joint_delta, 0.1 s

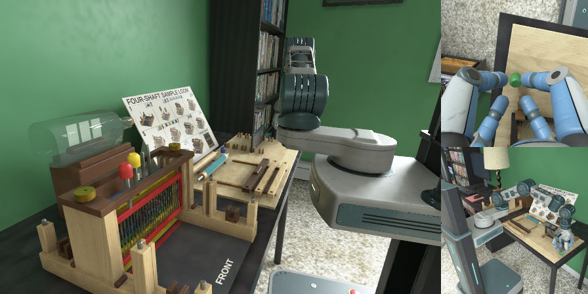R joints 10 77 57 59 0 65 -133, 257 -540 63, 0 0 -100, 69 72 0, 33, tips 0 -26 158, 26 0 158, 0 26 157, -25 0 157. Torso joints 508. Base. Camera 268 679 388, 23 -92 -33, -97 -25 2

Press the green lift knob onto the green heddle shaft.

R499501499501500499500499t500499500i501500500m500500500r499500500 B500500500
